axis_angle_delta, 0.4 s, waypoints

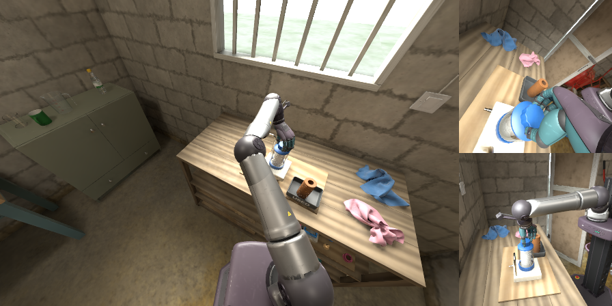R 632 5 216, 0 -1 -100, -61 -79 1, 41, tips 16 20 124, 22 77 125, 3 75 126, -12 68 122, -28 70 110. Base. Camera 21 170 795, 65 13 -75, 20 -98 0

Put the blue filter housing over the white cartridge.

position: 0.0 0.0 0.0; rotation: 0.05 0.07 -1.00 1.6; gripper: 2.6; thumb: 0.5 4.1 -1.6; index: -0.1 -2.5 -0.6; middle: 0.2 -1.5 -0.5; ring: 0.0 0.0 0.0; little: 0.0 0.0 0.0
base: 0.0 -0.1 0.0
